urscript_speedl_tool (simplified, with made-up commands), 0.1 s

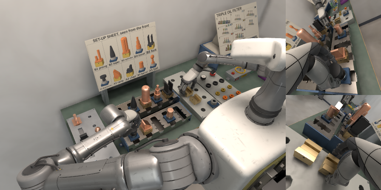R 284 927 950, 0 100 0, -86 0 -50, 52, tips 13 16 134, 25 85 136, 7 85 135, -11 44 72. L -54 869 613, 0 100 0, -57 0 -82, 42, tips 14 -20 134, 26 -78 136, 6 -78 135, -11 -47 60. Base. Camera 975, 0 71 70, 100 0 0

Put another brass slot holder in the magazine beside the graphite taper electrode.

right: speedl(in_tool([0.000, 0.000, 0.000, 0.00, 0.00, 0.00]), a=5)
right: rq_move(170)
right: set_thumb([0.000, 0.000, 0.000])
right: set_index([0.000, 0.019, 0.000])
right: set_middle([0.000, 0.030, 0.000])
right: set_ring([0.000, 0.000, 0.000])
left: speedl(in_tool([0.000, 0.000, 0.000, 0.00, 0.00, 0.00]), a=5)
left: rq_move(148)
left: set_thumb([0.000, 0.000, 0.000])
left: set_index([0.000, 0.000, 0.000])
left: set_middle([0.000, 0.000, 0.000])
left: set_ring([0.000, 0.000, 0.000])
set_base([0.000, 0.000, 0.00])
